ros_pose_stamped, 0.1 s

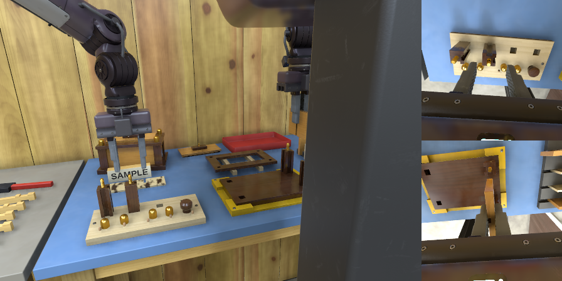R 362 -103 196, 0 0 -100, 18 -98 0, 9. L 273 321 132, 0 0 -100, 18 -98 0, 46. Base. Camera -297 173 351, 95 -6 -29, -8 -100 -4
right_pose: {position: {x: 0.3618, y: -0.1033, z: 0.1962}, orientation: {x: 0.996, y: 0.088, z: -0.001, w: 0.000}}
right_gripper: {position: 0.0092}
left_pose: {position: {x: 0.2733, y: 0.3208, z: 0.1324}, orientation: {x: 0.996, y: 0.090, z: -0.002, w: 0.002}}
left_gripper: {position: 0.0462}
base: {forward: 0.0000, left: 0.0000, turn_left: 0.000}

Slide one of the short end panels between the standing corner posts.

right_pose: {position: {x: 0.3632, y: -0.1042, z: 0.1894}, orientation: {x: 0.996, y: 0.086, z: 0.000, w: -0.001}}
right_gripper: {position: 0.0000}
left_pose: {position: {x: 0.2738, y: 0.3267, z: 0.1287}, orientation: {x: 0.996, y: 0.091, z: -0.002, w: -0.001}}
base: {forward: -0.0001, left: -0.0002, turn_left: 0.000}
